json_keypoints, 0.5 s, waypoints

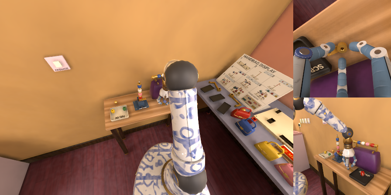R 530 10 29, 1 0 -100, 68 74 1, 33, tips 0 -24 147, 22 12 147, -21 12 147. Camera 18 150 675, 66 -1 -76, -1 -100 0
{"arm": {"points": [529.4, 9.1, 149.4, 512.5, -9.9, 29.2, 548.3, 29.0, 29.6], "thumb": [0.0, -24.4, 146.6], "index": [21.5, 11.8, 146.8], "middle": [-21.0, 12.3, 146.8]}}

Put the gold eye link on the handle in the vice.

{"arm": {"points": [529.4, 10.4, 135.4, 513.3, -8.7, 15.1, 549.1, 30.2, 15.8], "thumb": [0.0, -23.9, 146.4], "index": [21.3, 11.6, 146.5], "middle": [-20.9, 12.3, 146.8]}}
